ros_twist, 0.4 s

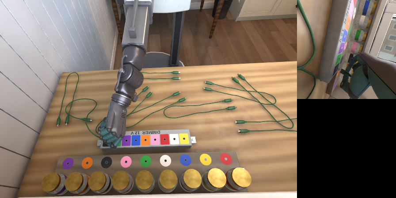R 841 -64 66, 49 -74 -47, 84 55 0, 0, tips 18 37 104, 20 58 104, 7 32 69, -8 28 64, -17 31 56. Base. Camera 1004 143 582, -55 -11 -83, -13 99 -5

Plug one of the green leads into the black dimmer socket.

twist: {linear: {x: -0.005, y: 0.005, z: -0.018}, angular: {x: -0.02, y: -0.02, z: 0.00}}
gripper: {position: 0.000}
thumb: {thumb_x: 0.000, thumb_y: 0.000, thumb_z: 0.000}
index: {index_x: 0.000, index_y: 0.000, index_z: 0.000}
middle: {middle_x: 0.000, middle_y: 0.000, middle_z: 0.000}
ring: {ring_x: 0.000, ring_y: 0.000, ring_z: 0.000}
little: {little_x: 0.000, little_y: 0.000, little_z: 0.000}
cmd_vel: {linear: {x: 0.000, y: 0.000}, angular: {z: 0.000}}
